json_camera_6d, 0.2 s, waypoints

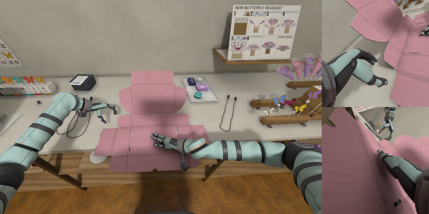R 19 207 623, -26 55 79, -78 -61 17, 25, tips 47 87 62, 22 120 82, 4 129 85. L -270 54 648, 30 76 58, -56 63 -54, 57, tips 13 -5 105, 18 -74 105, 4 -74 105. Base. Camera 1369, 1 -71 -70
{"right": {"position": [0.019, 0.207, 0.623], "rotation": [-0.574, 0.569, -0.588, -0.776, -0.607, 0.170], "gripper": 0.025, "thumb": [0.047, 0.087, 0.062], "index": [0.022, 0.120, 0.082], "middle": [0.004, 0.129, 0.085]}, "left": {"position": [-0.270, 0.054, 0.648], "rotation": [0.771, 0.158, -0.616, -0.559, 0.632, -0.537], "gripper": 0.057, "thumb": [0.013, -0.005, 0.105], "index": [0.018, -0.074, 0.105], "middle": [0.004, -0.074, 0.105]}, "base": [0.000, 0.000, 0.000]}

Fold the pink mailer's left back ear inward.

{"right": {"position": [0.021, 0.215, 0.628], "rotation": [-0.574, 0.567, -0.591, -0.788, -0.580, 0.208], "gripper": 0.009, "thumb": [0.047, 0.087, 0.062], "index": [0.023, 0.115, 0.087], "middle": [0.003, 0.109, 0.102]}, "left": {"position": [-0.269, 0.057, 0.658], "rotation": [0.720, 0.422, -0.551, -0.684, 0.566, -0.461], "gripper": 0.057, "thumb": [0.013, -0.005, 0.105], "index": [0.018, -0.075, 0.105], "middle": [0.004, -0.074, 0.105]}, "base": [0.000, 0.000, 0.000]}
